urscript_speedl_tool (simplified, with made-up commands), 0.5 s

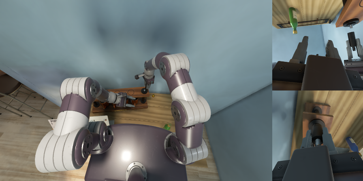R 90 665 476, 0 100 0, 40 0 -92, 26. L -24 665 325, 76 64 12, 9 -29 95, 46. Base. Camera 974, 0 84 54, 100 0 0

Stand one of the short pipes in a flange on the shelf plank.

right: speedl(in_tool([-0.020, -0.005, 0.010, 0.00, 0.00, 0.00]), a=5)
right: rq_move(219)
left: speedl(in_tool([0.000, 0.000, 0.000, 0.00, 0.00, 0.00]), a=5)
left: rq_move(130)
set_base([0.000, 0.000, 0.000])
